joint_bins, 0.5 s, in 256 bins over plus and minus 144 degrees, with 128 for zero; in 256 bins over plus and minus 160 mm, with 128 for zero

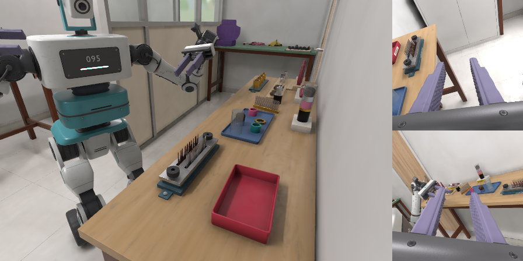R joints 5 49 58 139 -47 74 28, 277 -211 270, 44 90 -2, 71 -36 -60, 42. L joints 7 55 38 124 -59 88 -37, 356 249 151, 36 -85 -39, -93 -32 -16, 42. Torso joints 205. Base. Camera 1007 -258 326, -67 59 -45, 66 75 2

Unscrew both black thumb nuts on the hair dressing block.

123 128 113 121 131 117 142 84 150 133 98 120 130 127 111 84 128 128 128 128
